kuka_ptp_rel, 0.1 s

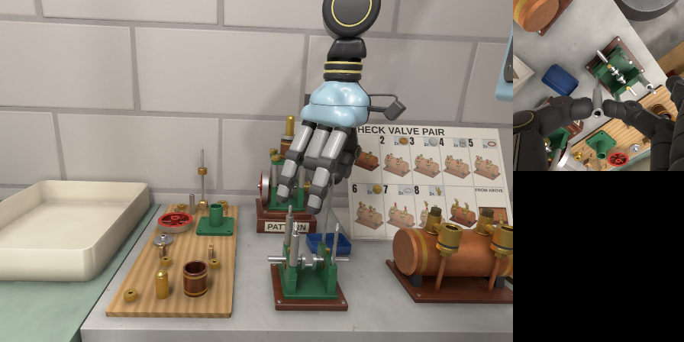R joints -4 51 43 121 -66 36 -59, 476 346 198, 0 0 -100, -91 41 0, 8, tips 0 -18 158, 30 95 176, 0 14 160, -30 95 177. Torso joints 772. Base. Camera -63 310 376, 91 29 -29, 32 -95 4

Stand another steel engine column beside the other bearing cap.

PTP_REL {A1 0.04, A2 0.27, A3 -0.07, A4 -0.07, A5 -0.01, A6 -0.24, A7 -0.16}
GRIP(0.0)
